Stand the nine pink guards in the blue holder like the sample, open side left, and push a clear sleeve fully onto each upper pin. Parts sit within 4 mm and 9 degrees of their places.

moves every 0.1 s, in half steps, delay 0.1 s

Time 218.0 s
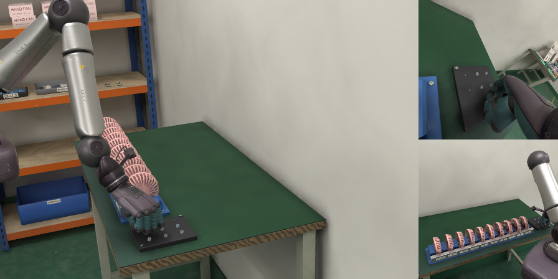C519 R456653529500600500590500455000t518535606i519553608m507543571r491540563l479539557e413526581

Rm500500497l501501498
Rm500500497r499501498l500501498
hold
hold
Rt500504499m500501499r500501499l501499500
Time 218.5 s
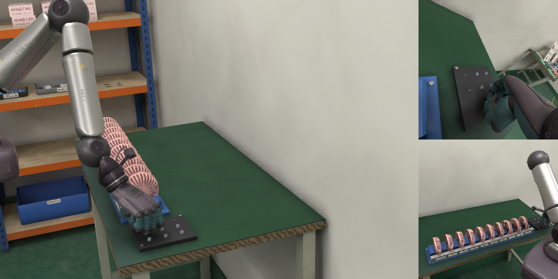C519 R456653529500600500590500455000t518535606i520553608m507543567r490541560l478540554e413526581

hold
hold
Rl501500501
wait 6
R498496500
R498494500
R498492500
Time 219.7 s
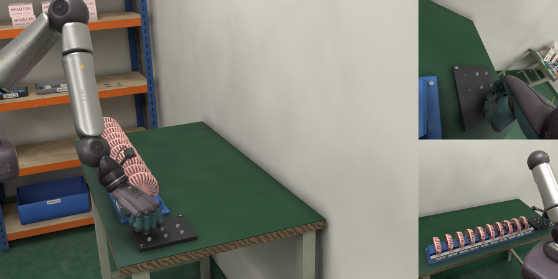C519 R456653529500600500590500455000t518536606i519553608m507544566r490542559l479540555e413526581

R498490500
R498488500
R494480499
R488472501
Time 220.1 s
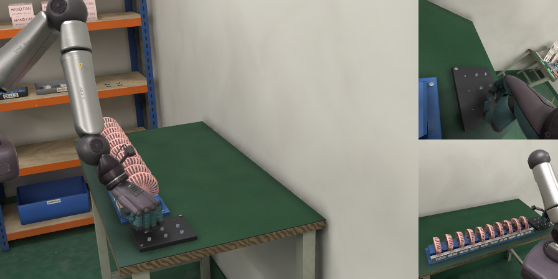C519 R456651529500600500590500455000t518536607i519553608m507544566r490542559l479540555e412525580

R477458510
R465448523
R455440548
R444438571
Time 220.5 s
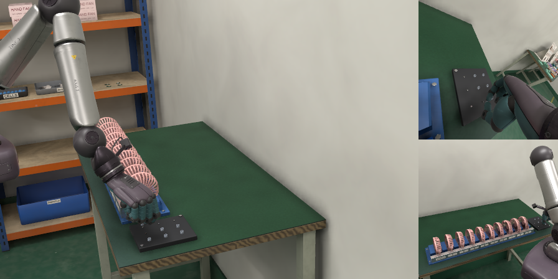C519 R453646530500600500590500455000t518536607i519553608m507544566r490542559l479540555e407519580

R438442592500500502500
R437450606502500502500
R438460612
R440468616
